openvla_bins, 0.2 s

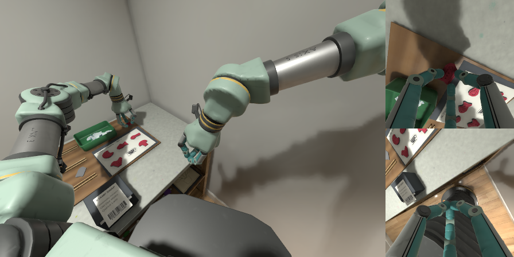R -8 85 403, -32 64 70, 91 40 5, 0, tips 0 -7 146, 7 5 147, -6 5 147. L -379 -36 753, 0 74 68, 97 -18 19, 27, tips 0 19 147, 19 -11 147, -21 -9 147. Base. Camera 535, 0 -74 -67

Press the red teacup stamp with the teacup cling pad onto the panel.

128 128 128 128 128 128 0 128 128 128 128 128 128 128 128 128 120 136 98 128 111 113 22 128 128 128 128 128 128 128 128 128 128 128 128
